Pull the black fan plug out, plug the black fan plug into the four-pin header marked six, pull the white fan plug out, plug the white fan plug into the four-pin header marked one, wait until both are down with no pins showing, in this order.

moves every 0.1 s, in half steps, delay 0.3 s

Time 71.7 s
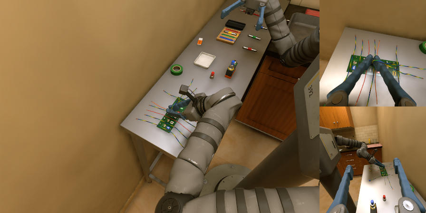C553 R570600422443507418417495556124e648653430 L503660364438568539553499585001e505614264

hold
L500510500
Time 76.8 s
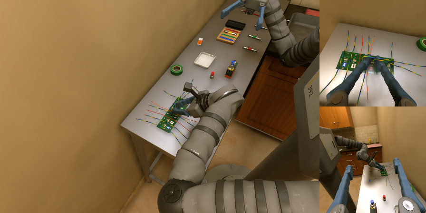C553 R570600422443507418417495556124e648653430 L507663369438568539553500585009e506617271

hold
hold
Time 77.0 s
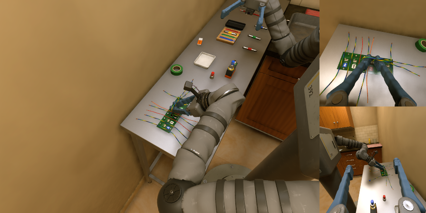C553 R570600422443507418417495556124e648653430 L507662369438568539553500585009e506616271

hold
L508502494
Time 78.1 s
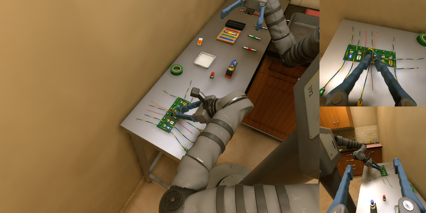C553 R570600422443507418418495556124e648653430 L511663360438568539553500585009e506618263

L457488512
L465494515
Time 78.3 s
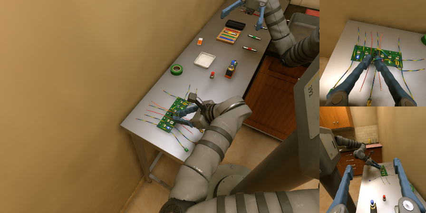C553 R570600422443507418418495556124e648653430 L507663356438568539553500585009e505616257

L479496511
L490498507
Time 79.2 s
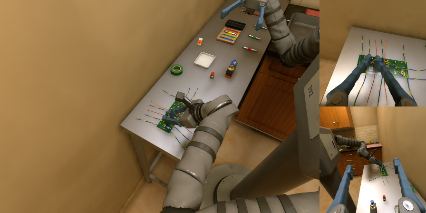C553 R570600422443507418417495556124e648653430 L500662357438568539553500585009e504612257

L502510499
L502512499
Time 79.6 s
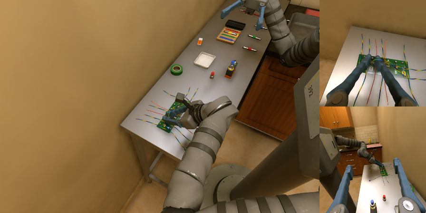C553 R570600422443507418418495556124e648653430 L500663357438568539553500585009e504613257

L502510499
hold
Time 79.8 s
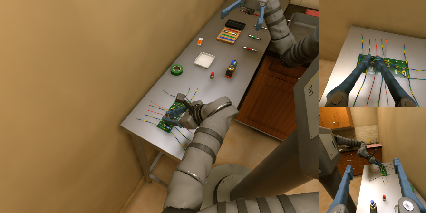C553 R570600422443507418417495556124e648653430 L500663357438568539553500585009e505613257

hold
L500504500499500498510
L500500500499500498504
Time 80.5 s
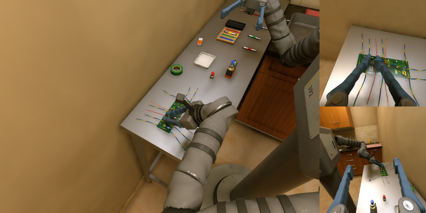C553 R570600422443507418417495556124e648653430 L500663357438568539553500585017e504613256

hold
hold
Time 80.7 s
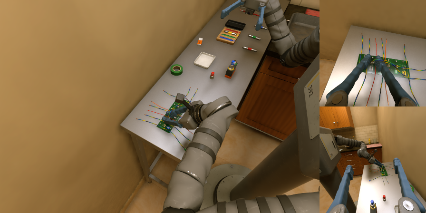C553 R570600422443507418418495556124e648653430 L500663357438568539553500585013e504613257

L498492501
L498486501
L496486502
L498490501
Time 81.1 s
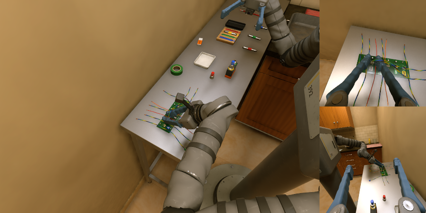C553 R570600422443507418417495556124e648653430 L500663357438568539553500585013e504613257

hold
hold
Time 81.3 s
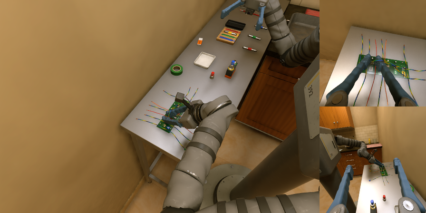C553 R570600422443507418417495556124e648653430 L499662358438568539553500585013e504612257

hold
L500500500500500500487
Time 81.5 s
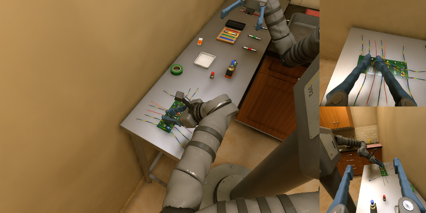C553 R570600422443507418417495556124e648653430 L499661358438568539553500585013e504612257

hold
hold
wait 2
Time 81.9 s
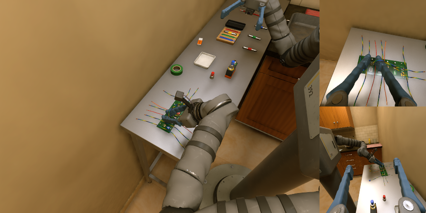C553 R570600422443507418417495556124e648653430 L499661358438568539553500585013e504612257

hold
hold
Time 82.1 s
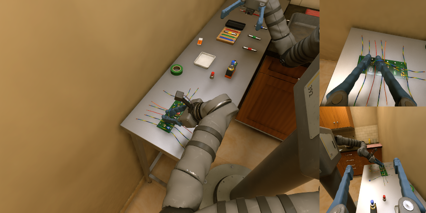C553 R570600422443507418418495556124e648653430 L499660358438568539553500585003e504612257

hold
hold
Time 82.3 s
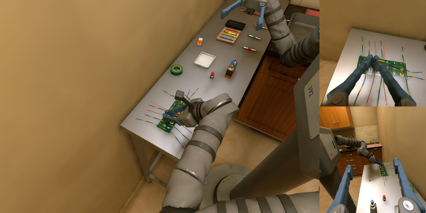C553 R570600422443507418418495556124e648653430 L499660358438568539553500585001e504612257

L500508500
L502510499
L502512499
L502514499
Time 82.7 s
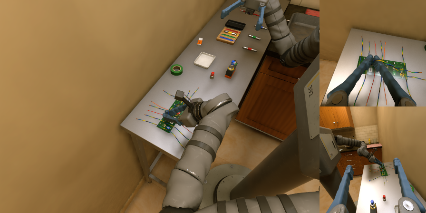C553 R570600422443507418417495556124e648653430 L499660358438568539553500585001e504612257

L501516497
hold
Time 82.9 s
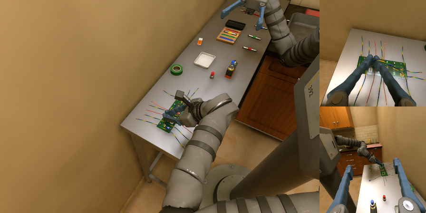C553 R570600422443507418418495556124e648653430 L499660358438568539553500585001e504612257

hold
L502512499
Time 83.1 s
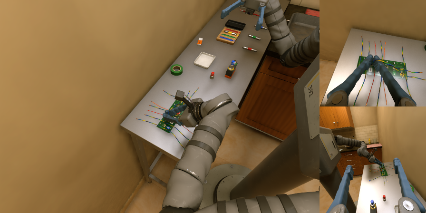C553 R570600422443507418417495556124e648653430 L499660358438568539553500585001e504612257

hold
hold
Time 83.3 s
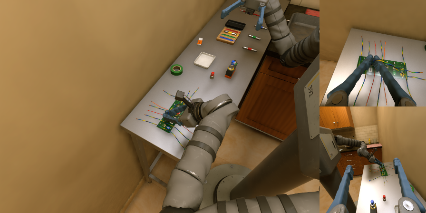C553 R570600422443507418418495556124e648653430 L499661358438568539553500585001e504612257

L502504499500500500510
L500500500500500500507
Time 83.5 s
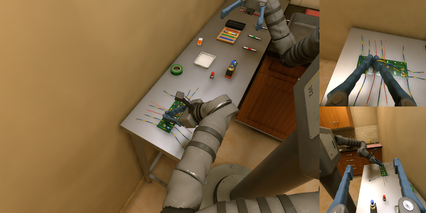C553 R570600422443507418417495556124e648653430 L499661358438568539553500585001e504612257

L500498500
hold
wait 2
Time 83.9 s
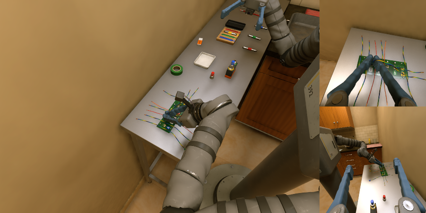C553 R570600422443507418417495556124e648653430 L499661358438568539553500585007e504612257

hold
hold
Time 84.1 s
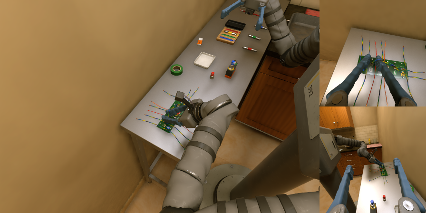C553 R570600422443507418417495556124e648653430 L499661358438568539553500585013e504612257

L510506493
L522512486
L538510477
L545496472500500500525
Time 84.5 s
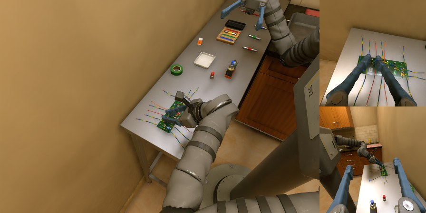C553 R570600422443507418418495556124e648653430 L499661358438568539553500585013e504612257

L545464472
L539434474498500501540
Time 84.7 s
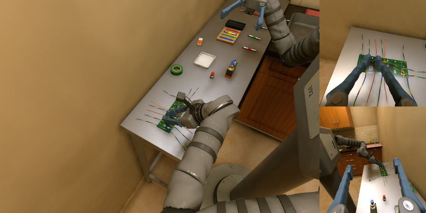C553 R570600422443507418418495556124e648653430 L502662356438568539553500585013e505614256

L532410479498500501540e484460513
L528404484498500501540
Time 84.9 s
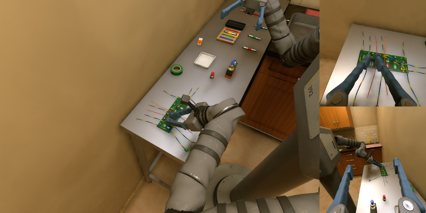C553 R570600422443507418417495556124e648653430 L506661354438568539553500585013e505615255

L521414489500500500540
L516434491500500500523
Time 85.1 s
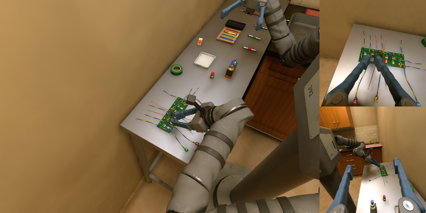C553 R570600422443507418417495556124e648653430 L509655351438568539553500585016e504612256

L508462494
hold
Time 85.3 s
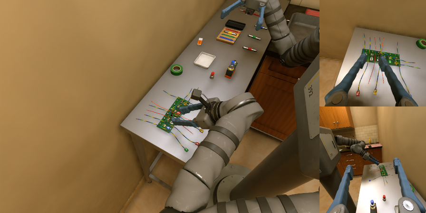C553 R570600422444507418417495556124e648653430 L511647350438568539554500584053e502607257

hold
hold
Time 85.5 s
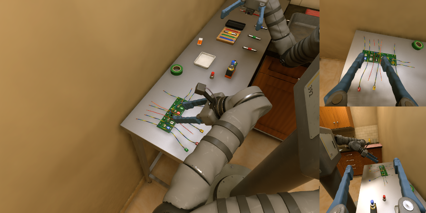C553 R570600422444507418417495556124e648653430 L513641349438568540554500584066e502604258

hold
hold
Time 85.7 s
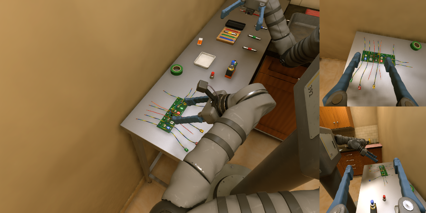C553 R570600422444507418417495556124e648653430 L513640349438568540554500584075e501604258

hold
hold
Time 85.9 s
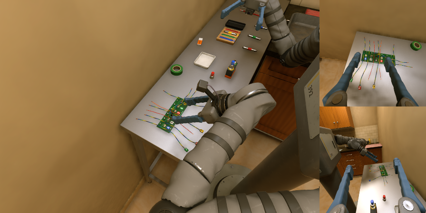C553 R570600422443507418417495556124e648653430 L513640349438568539554500584075e501604258

hold
hold
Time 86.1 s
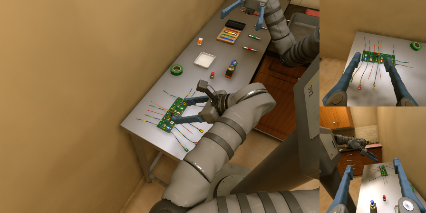C553 R570600422443507418417495556124e648653430 L513640349438568539554500584075e501604258

hold
hold
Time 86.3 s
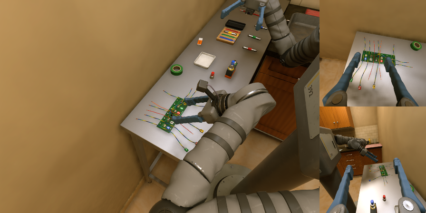C553 R570600422443507418417495556124e648653430 L513640349438568539554500584075e501604258

hold
hold
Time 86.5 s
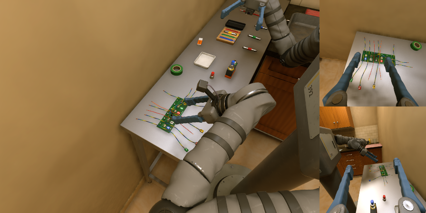C553 R570600422443507418417495556124e648653430 L513640349438568539554500584075e501604258

hold
hold
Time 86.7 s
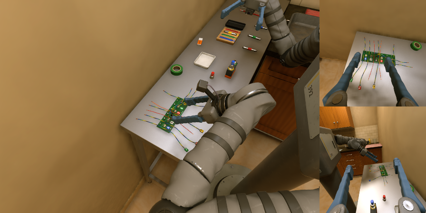C553 R570600422443507418417495556124e648653430 L513640349438568539554500584075e501604258

hold
hold
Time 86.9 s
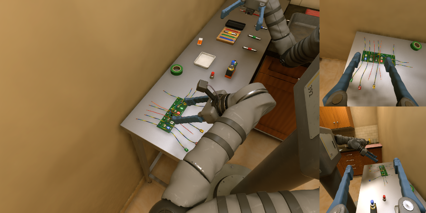C553 R570600422443507418417495556124e648653430 L513640349438568539554500584075e501604258

hold
hold
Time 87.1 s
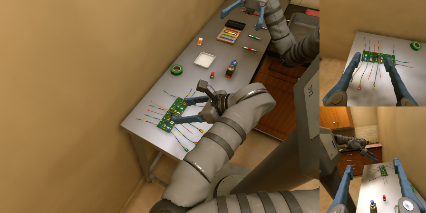C553 R570600422443507418417495556124e648653430 L513640349438568539554500584075e501604258

done
